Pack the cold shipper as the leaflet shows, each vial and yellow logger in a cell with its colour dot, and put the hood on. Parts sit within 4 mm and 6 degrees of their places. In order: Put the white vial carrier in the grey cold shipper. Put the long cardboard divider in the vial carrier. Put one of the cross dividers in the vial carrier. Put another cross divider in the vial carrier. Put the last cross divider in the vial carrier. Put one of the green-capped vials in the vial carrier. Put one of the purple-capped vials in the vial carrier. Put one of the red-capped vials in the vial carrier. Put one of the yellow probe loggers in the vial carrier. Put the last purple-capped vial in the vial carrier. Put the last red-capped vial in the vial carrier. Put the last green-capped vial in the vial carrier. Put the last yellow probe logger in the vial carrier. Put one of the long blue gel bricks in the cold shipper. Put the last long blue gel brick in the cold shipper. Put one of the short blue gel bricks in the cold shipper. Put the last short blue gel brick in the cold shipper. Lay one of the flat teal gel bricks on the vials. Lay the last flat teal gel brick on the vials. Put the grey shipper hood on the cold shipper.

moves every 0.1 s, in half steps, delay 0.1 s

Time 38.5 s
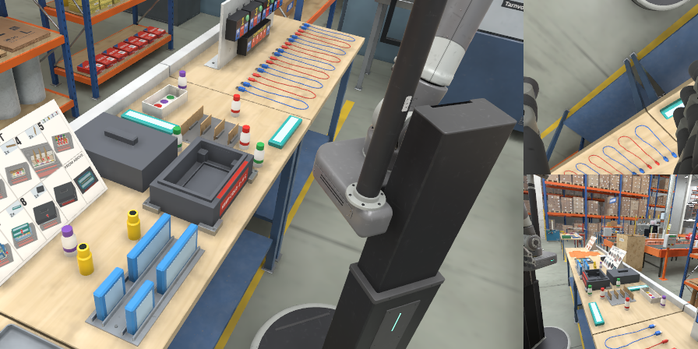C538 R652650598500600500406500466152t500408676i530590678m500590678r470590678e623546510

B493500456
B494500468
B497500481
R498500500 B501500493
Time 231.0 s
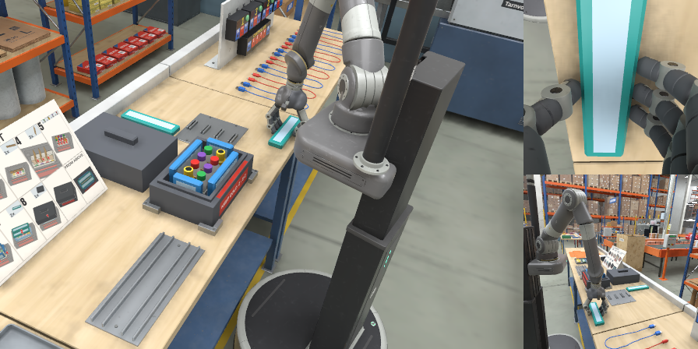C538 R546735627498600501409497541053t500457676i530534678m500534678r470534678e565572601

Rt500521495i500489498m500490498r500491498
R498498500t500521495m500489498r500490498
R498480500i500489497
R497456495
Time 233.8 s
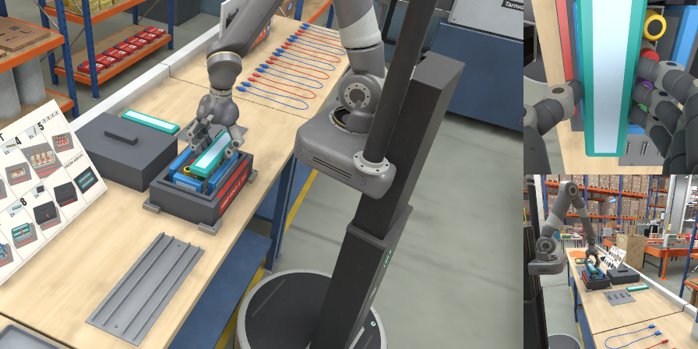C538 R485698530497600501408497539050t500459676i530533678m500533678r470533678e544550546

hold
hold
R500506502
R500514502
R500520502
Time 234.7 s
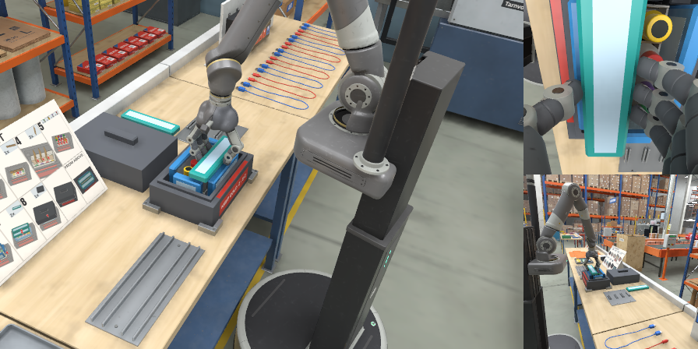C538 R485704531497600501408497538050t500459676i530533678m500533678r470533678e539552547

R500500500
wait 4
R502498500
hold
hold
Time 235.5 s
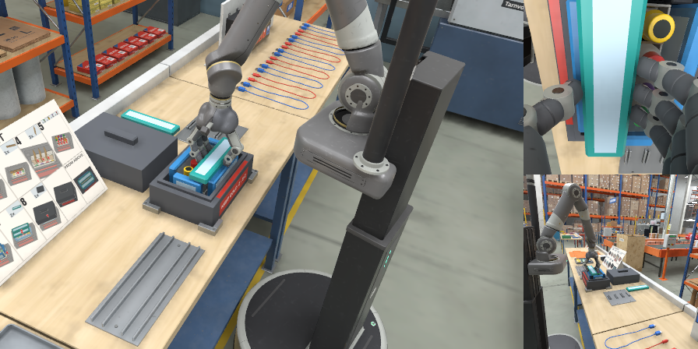C538 R485705531497600501408497538050t500459676i530533678m500533678r470533678e539553547

R502502500t500515497i500491498m500492498r500492498
Rt500505499i500497499m500497499r500497499
Rt500499500i500501500m500501500r500501500
R500498500t500498500i500502500m500502500r500502500
R500496500t500497500i500503500m500503500r500503500
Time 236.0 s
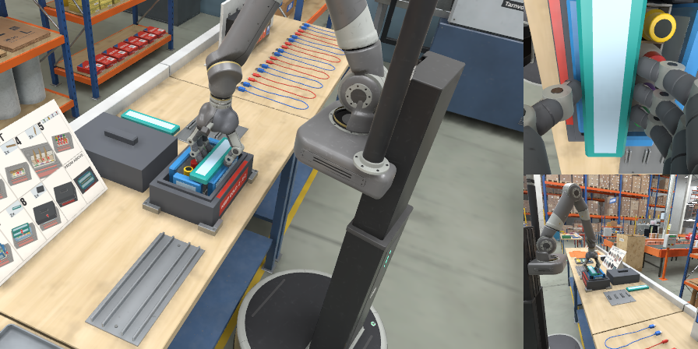C538 R486705531497600501408497538054t500457676i530534678m500534678r470534678e539553547

R500492500t500496500i500504500m500504500r500504500
R500478500t500488500i500514500m500514500r500513500
R497462503500498500500t500491500
R484448523500488498500t500496500m500510500
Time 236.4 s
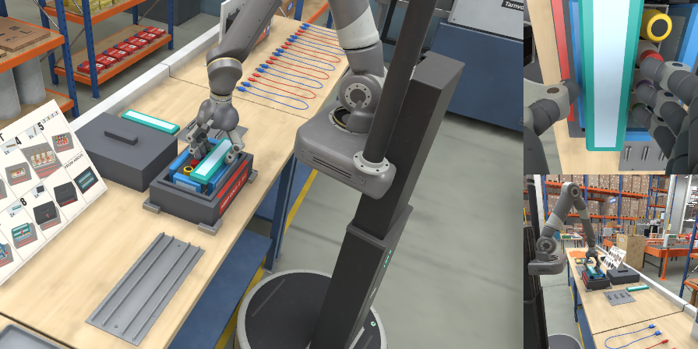C538 R485701531497600501408497538067t500451676i530542678m500542678r470542678e541551546

R467444546500476498500
R449468572498464498500m500501500r500502500
R434496592498454500500
R428518600500450500500e457540578
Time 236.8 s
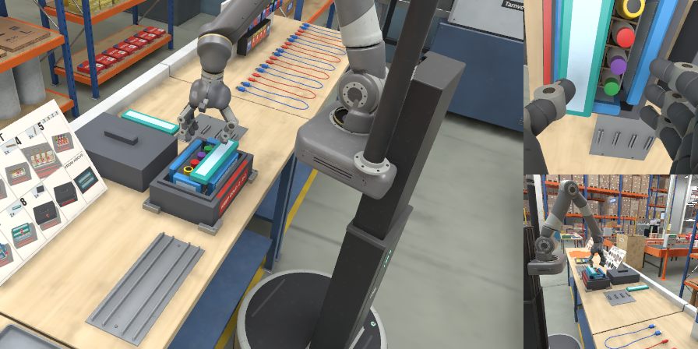C538 R477692543498600500402498517076t500449676i530548678m500548678r470548678e546550550

R428528600502450500500
R430532599502450500500
R430532599500450500500
R431534597500450500500
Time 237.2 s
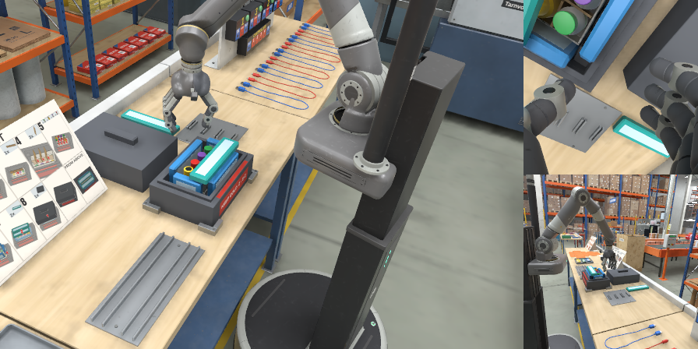C538 R461698565499600499402498479076t500449676i530549678m500548678r470548678e536560568

R431534597502450502500
R431532597502450502500
R429532596502452502500
R429534596502452502500
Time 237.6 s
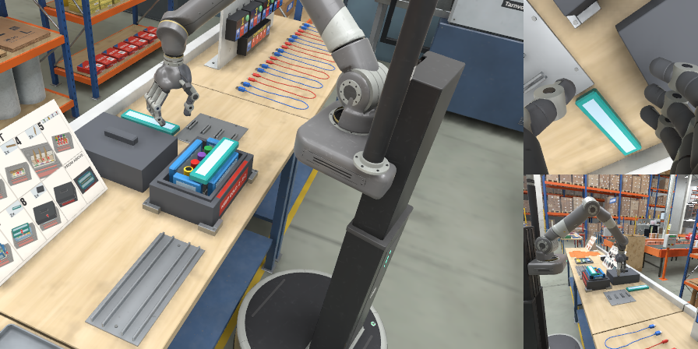C538 R445705586499600498417498444076t500449676i530549678m500548678r470548678e527576583

R431536597502450502500
R431538593502452502500
R434544590502454502500
R443552577502460502500
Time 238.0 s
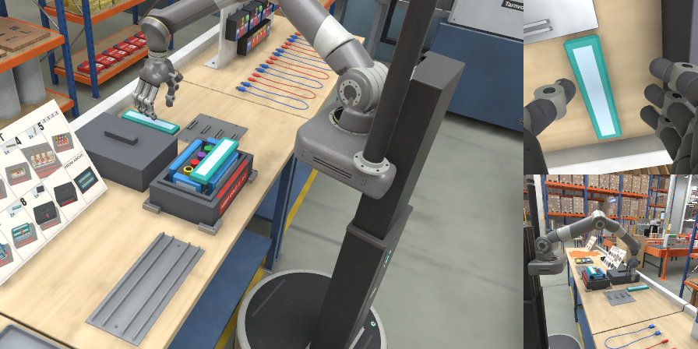C538 R428715610500600497447497415076t500449676i530549678m500548678r470548678e515602594

R456556560502468502500
R472550535502480502500
R486538515502490502500
R493520505
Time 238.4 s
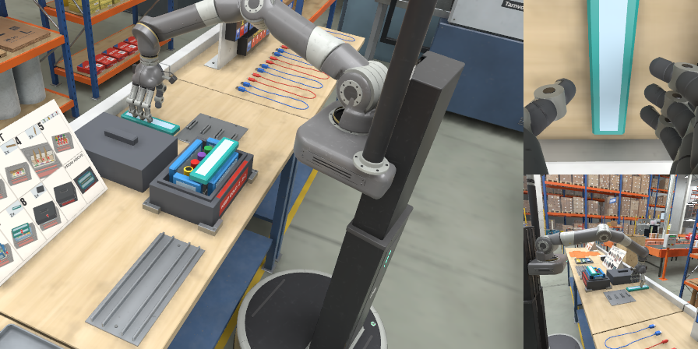C538 R422726619500600497462497408076t500449676i530549678m500548678r470548678e509618594

hold
hold
hold
R500510498t500504500i500496500m500496500r500496500
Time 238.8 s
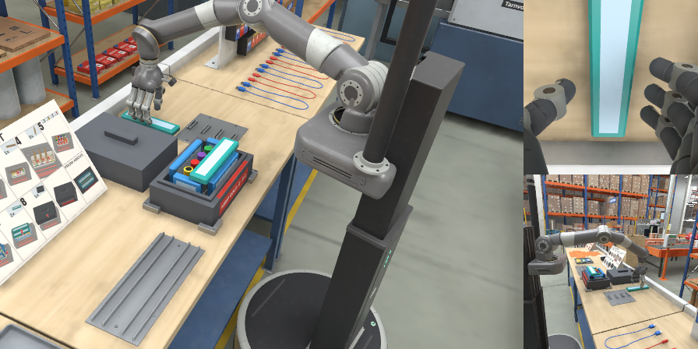C538 R421727619499600497462497408076t500449676i530549678m500548678r470548678e509619594

R500522498t500505500i500495500m500495500r500495500
R500532498t500505500i500495500m500495500
R498532500502500500500t500505500i500495500m500495500r500495500
R500528500t500505500i500495500m500495500r500495500e499520504
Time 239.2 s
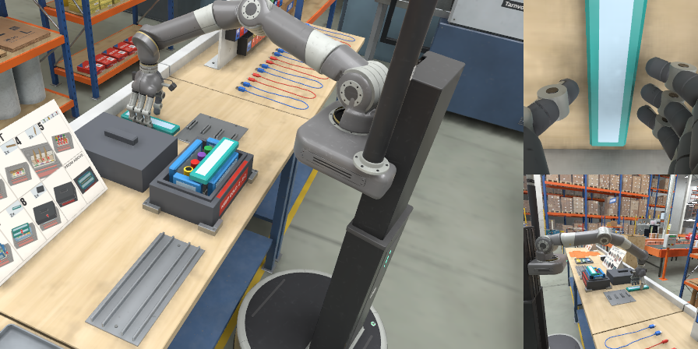C538 R421733619499600498462498408066t500454676i530544678m500543678r470543678e508622594

R500520500t500505500i500495500m500495500r500495500
R500510500t500505500i500495500m500495500r500495500
Rt500505500i500495500m500495500r500495500
Rt500505500i500495500m500495500r500495500
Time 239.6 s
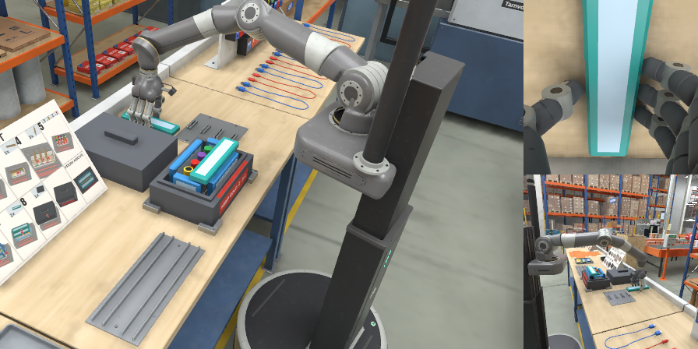C538 R421735619499600498462498408056t500458676i530538678m500538678r470538678e508624595

Rt500505500i500494500m500495500r500495500
Rt500501500i500494500m500499500r500499500
Rt500507498i500497499m500497499r500497499
Rt500515496i500494498m500493498r500494498
Rt500522494i500491497m500490497r500490497
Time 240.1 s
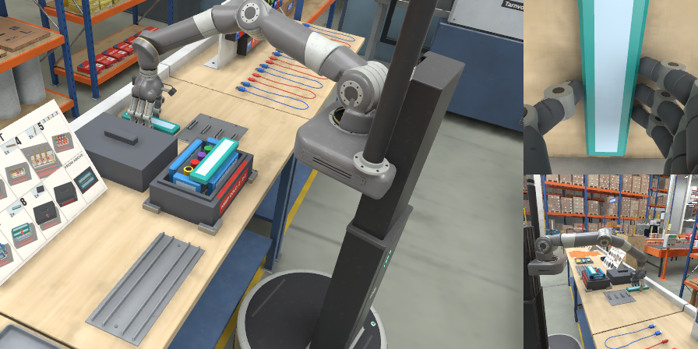C538 R421736619499600498462498408051t500460676i530535678m500535678r470535678e508624595

Rm500490498r500491498
Ri500490498m500490498r500490498
hold
hold
hold
R498500498
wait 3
R500478500
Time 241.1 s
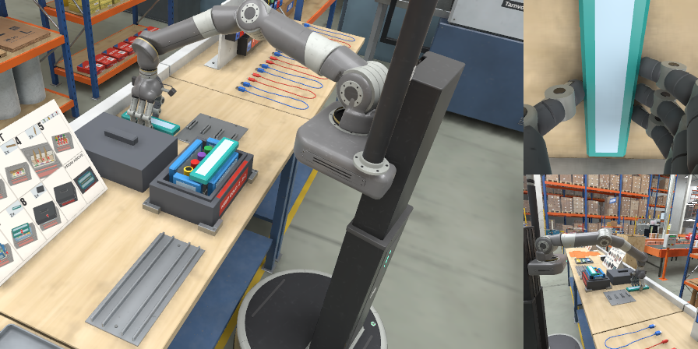C538 R421736619499600498462498408050t500461675i530535678m500535678r470535677e507624595

R503454497498502500500
R510428482500512500500
R523414462500522500500
R535412438500534500500
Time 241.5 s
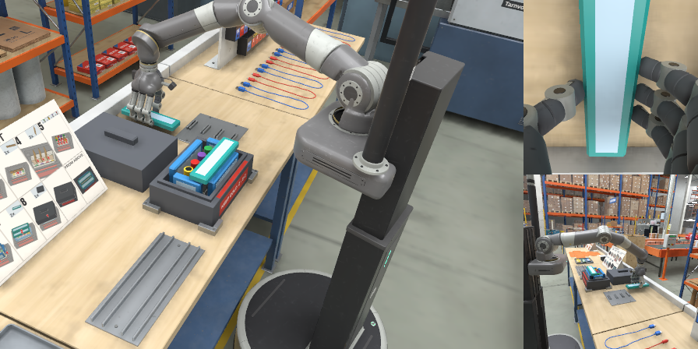C538 R423725616499600498456498410050t500461675i530535678m500535678r470535677e511611594

R545422418500544500500
R550436407498552498500e539400474
R553450403498554498500
R553462401498554498500
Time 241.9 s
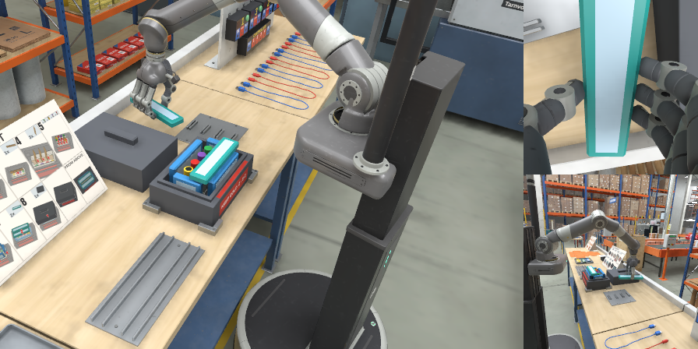C538 R431710601498600499432498427050t500461675i530535678m500535678r470535677e518593590

R554468399498556498500
R554470399498556500500
R553474401500554500500
R553476403500554498500
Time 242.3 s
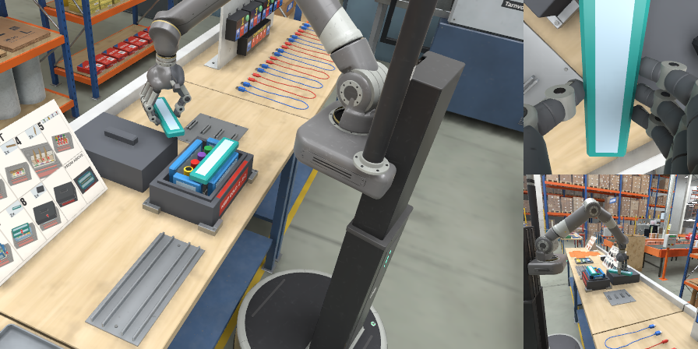C538 R443703579498600500408498462050t500461675i530535678m500535678r470535677e524575579

R553478401498554500500
R553478401498554500500
R552478405498554500500
R547484412498550500500
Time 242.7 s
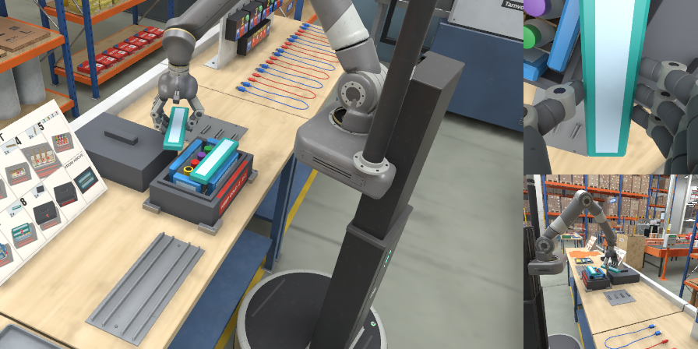C538 R455698557497600501400497503050t500461675i530535678m500535678r470535677e530563564

R542492425498542500500
R531502447500530498500
R518510467500520498500
R507508485498510500500
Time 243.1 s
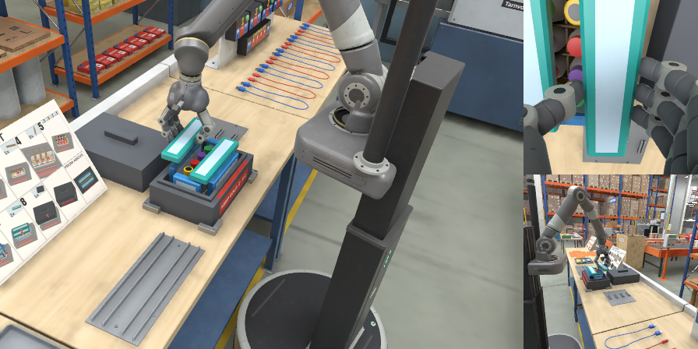C538 R464697541497600502406497534050t500461675i530535678m500535678r470535677e533557553

R503502497
hold
hold
R500506500
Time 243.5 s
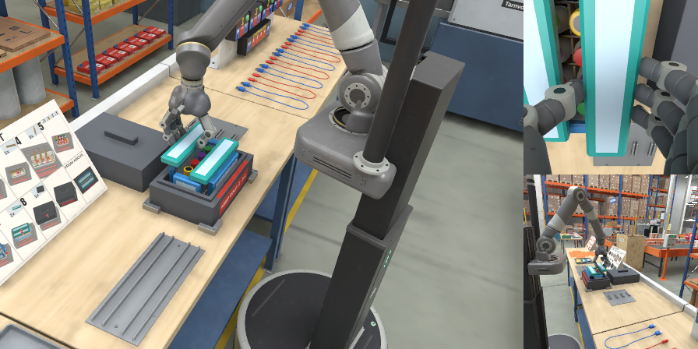C538 R465698539497600501408497538050t500461675i530535678m500535678r470535677e533557552

R502514502
R503520503500498500500
R504522501e485512511
R502520500
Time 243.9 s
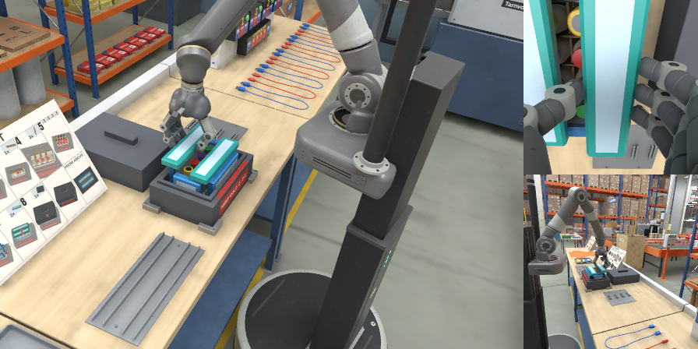C538 R466702539498600501407497538050t500461675i530535678m500535678r470535677e530558553

R500514502
R500508500
hold
hold
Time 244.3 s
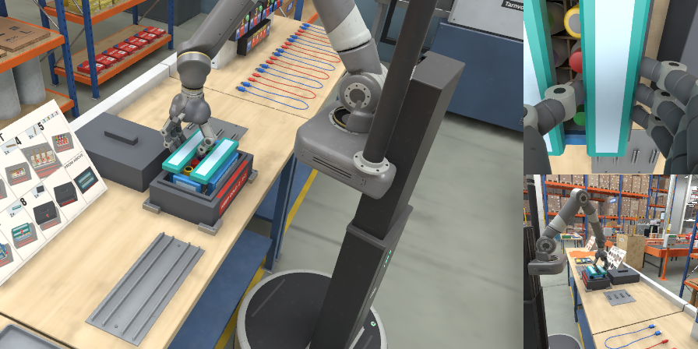C538 R466705539498600501407497538050t500461675i530535678m500535678r470535677e529560554

hold
hold
R502498500
hold
R502498502
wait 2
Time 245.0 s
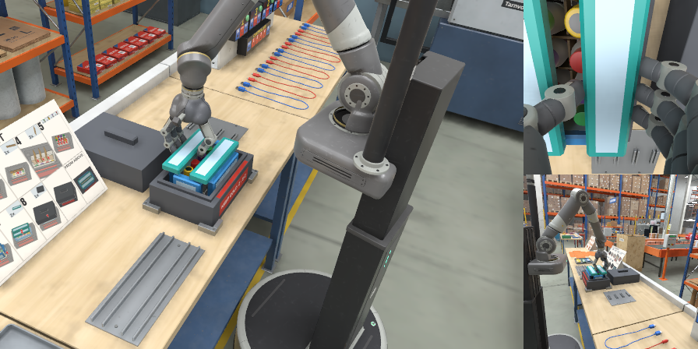C538 R466705539497600501407497538050t500461675i530535678m500535678r470535677e529560554

hold
R500500500t500510498i500495499m500495499r500495499
Rt500501500i500499500m500499500r500499500
Rt500498500i500502500m500502500r500502500
R500498500498500498500t500497500i500503500m500503500r500503500
R498492502493500484500t500497500i500504500m500504500r500504500
R493488505489500469500t500497500i500504500
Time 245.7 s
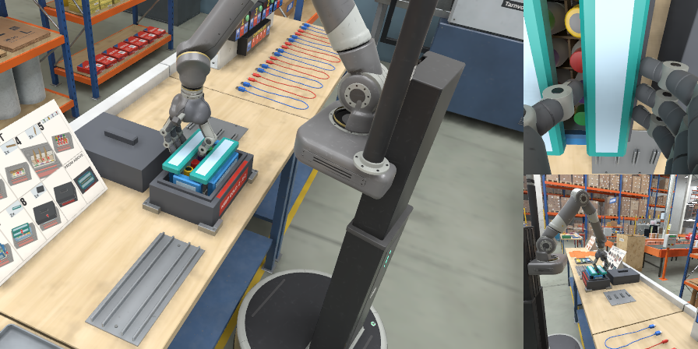C538 R466705539500600500407500537055t500458676i530537678m500538678r470538678e529560554

R488490506484500461500t500498500i500504500m500504500r500503500
R491496502484502463500
R502498498491502477500r500502500
R512498494
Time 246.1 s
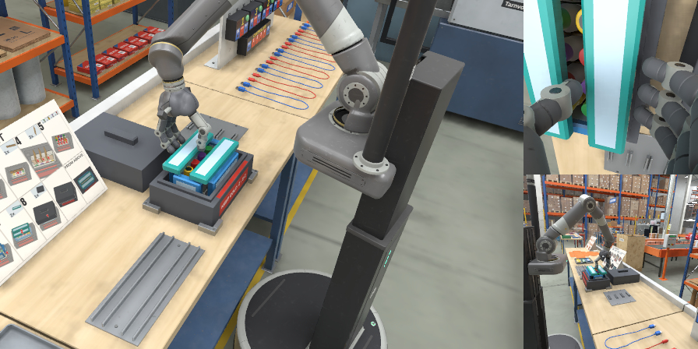C538 R465703540526596489411528537061t500457676i530541678m500541678r470541678e519570562

R518496492
R518496494
R513498495
R513498495
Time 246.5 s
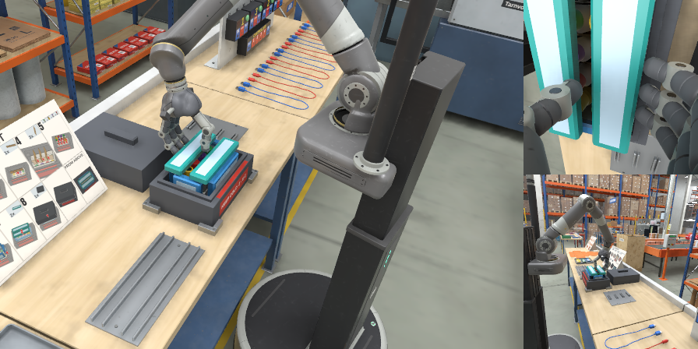C538 R468702538526596489411528537062t500456676i530542678m500542678r470542678e521568561

R511498496
R507498497
R504498499
R502496500
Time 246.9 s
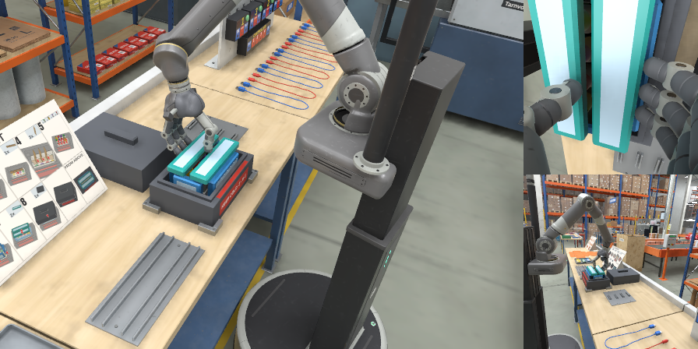C538 R470702538526596489411528537062t500456676i530542678m500542678r470542678e522567561

R498492502
R493484503
R493476503
R496470501
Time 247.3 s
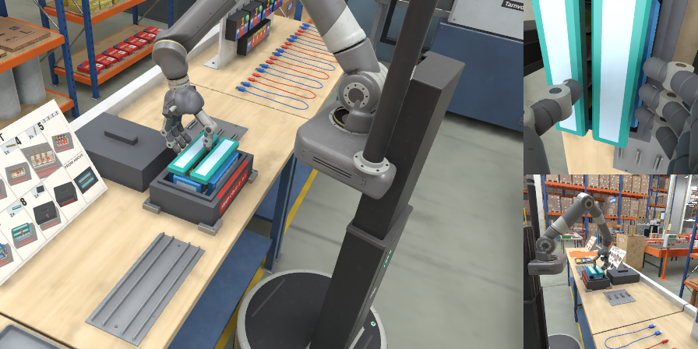C538 R469698538526596489411528537062t500456676i530542678m500542678r470542678e523566561

R498470500
R498474502
R500484502
hold
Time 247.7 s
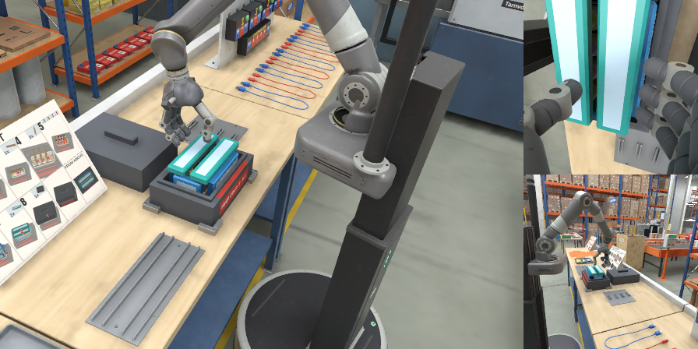C538 R469693538526596489411528537062t500456676i530542678m500542678r470542678e525564560

hold
hold
R498520498
R497538497
R497544497
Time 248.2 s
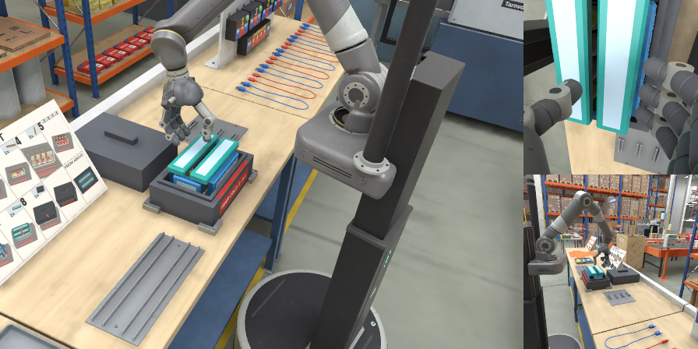C538 R469696538526596489411528537062t500456676i530542678m500542678r470542678e523566560

R500536498
R507520497
R511504498
R511498498
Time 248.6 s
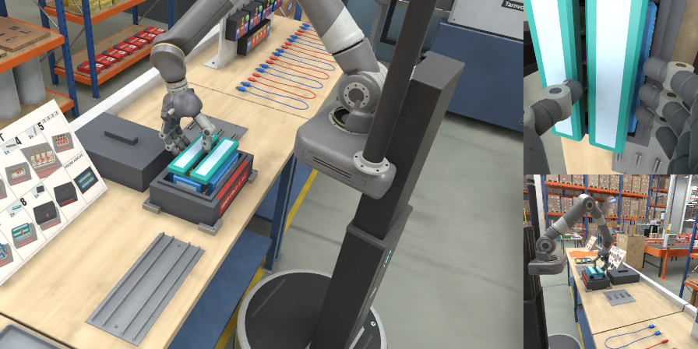C538 R469702537527596489411529537062t500456676i530542678m500542678r470542678e521568561

R509496496
hold
R502498498
R495492503
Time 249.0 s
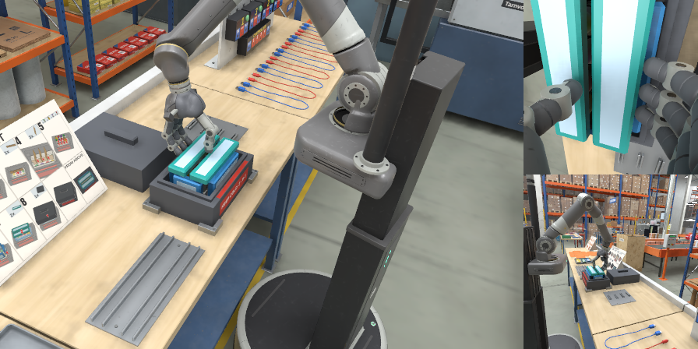C538 R470702537526596489411528537062t500456676i530542678m500542678r470542678e522567560

R490484506
R491476504
R496470501
R498468500
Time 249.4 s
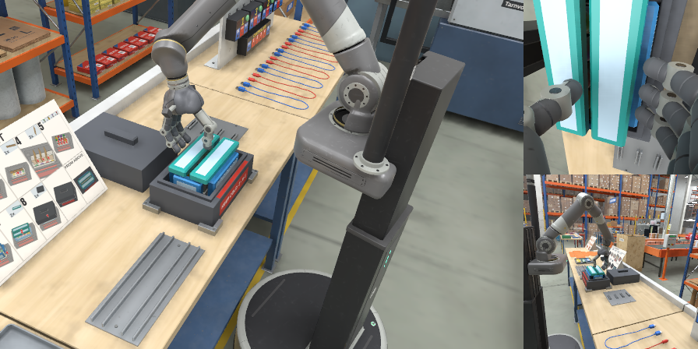C538 R469698537526596489411528537062t500456676i530542678m500542678r470542678e523566560

R498474500
R500486500
hold
hold
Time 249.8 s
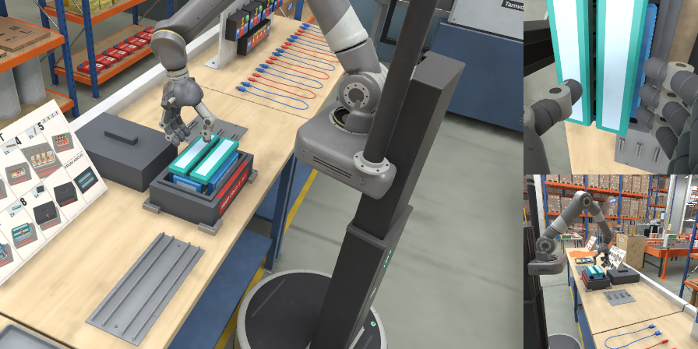C538 R469693537526596489411528537062t500456676i530542678m500542678r470542678e525564559

R486502507497490503500t500504500i500496500m500496500r500496500
R468502513494476507500t500505500i500495500m500495500
R450506521493464511500i500495500m500495500r500496500e482524525
R436510526493454515500t500501500i500499500m500499500r500499500
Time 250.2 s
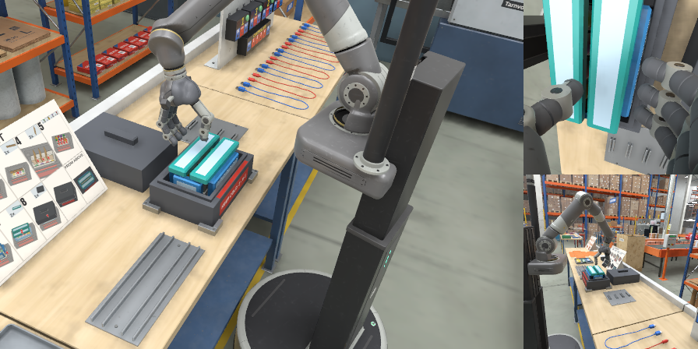C538 R464693539524596490407526524056t500459676i530539678m500539678r470539678e523567562

R427510532490444516500t500507499i500496499m500496499r500496500
R420510535490438516500t500502500i500498500m500499500r500499500
R416512536492438517500t500507499i500496499m500496499r500497500
R416512534494438519500t500501500i500499500m500499500r500499500
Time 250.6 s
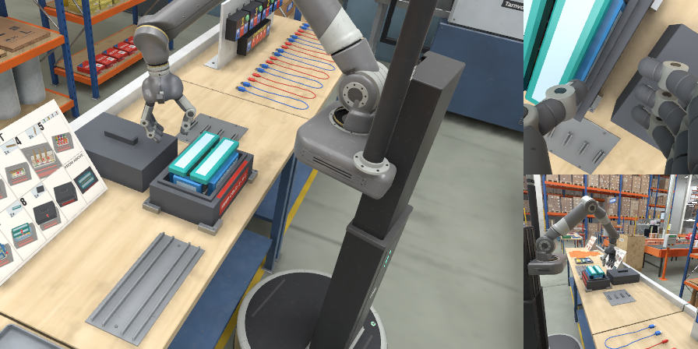C538 R449695545518598491402517487049t500463675i530536678m500536678r470536678e518573567

R418512535496436519500t500499500
R418512535498436518500t500497501
R416512534498436516500
R416514534500438516500
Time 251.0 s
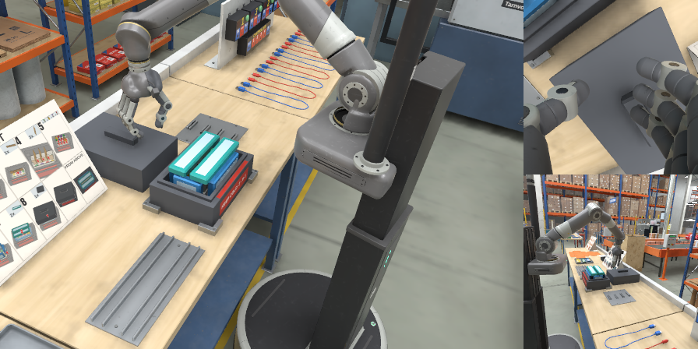C538 R428698554508599494423502437048t500463675i530535678m500535678r470536678e509587572

R425516532500444516500
R436518526501450515500
R455520518504464511500
R471522510503478507500
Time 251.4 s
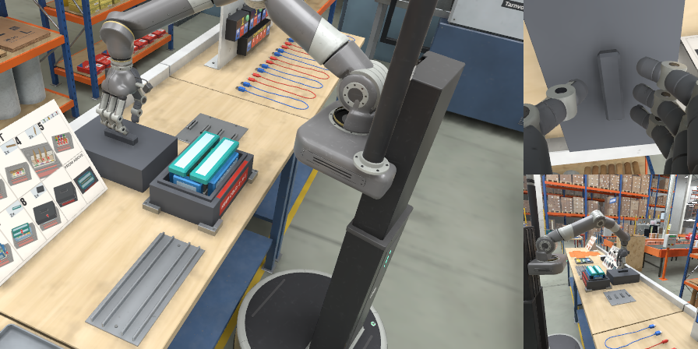C538 R414702560501600495452496413049t500462676i530535678m500535678r470536678e504595573

R487514503501488504500
R498504502
hold
hold
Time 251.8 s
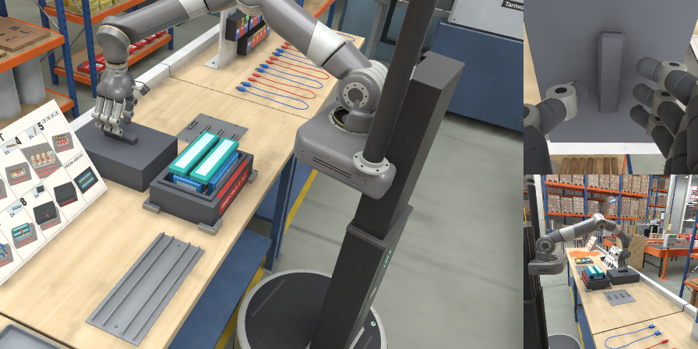C538 R410705562498600496462496408049t500462676i530535678m500535678r470536678e502599573

R500518500t500504500i500496500m500497500r500496500
R500538500502502500500t500505500m500496500e492522506
R500542500t500505500i500496500r500496500
R502534500t500505500i500496500m500496500r500496500
